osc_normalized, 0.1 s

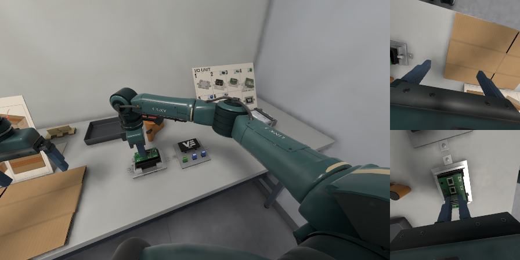R 523 18 80, -1 0 -100, -100 0 1, 16. L 464 274 158, 0 0 -100, 0 100 0, 110. Base. Camera 110 -32 466, 73 -29 -61, -37 -93 0

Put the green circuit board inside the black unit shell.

[0.000, 0.000, -0.013, 0.000, 0.000, 0.000, 0.86, 0.000, 0.000, 0.000, 0.000, 0.000, 0.000, -1.00, 0.000, 0.000, 0.000]
